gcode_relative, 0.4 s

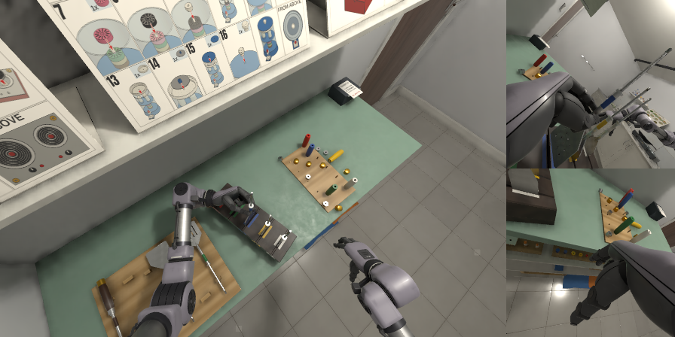R 195 -337 72, -21 0 -98, 98 4 -21, 96, tips 15 -12 123, 26 105 124, 5 106 125, -16 106 122, -40 102 103. L 387 -13 189, -74 -67 0, -67 73 -10, 4, tips 16 -36 124, 21 -56 125, 5 -54 124, -12 -43 56, -28 -40 51. Base. Camera 222 -7 851, 44 -5 -90, -11 -99 0

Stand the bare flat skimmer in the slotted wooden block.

T2 G91 G1 X-0.4 Y0.1 Z-15.1 A-1.6 B-1.5 C-1.6 S0.0
